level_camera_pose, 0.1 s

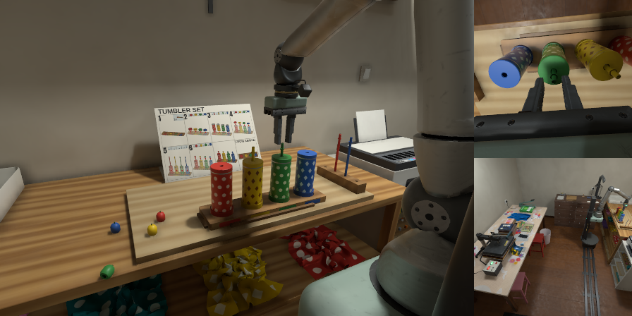R 134 193 731, 0 100 1, -91 0 -42, 26. Base. Camera 419, 0 33 95, 100 -1 0
R534548433500600501409500458026 B500500500

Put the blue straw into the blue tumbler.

R540542437500600501409500458026
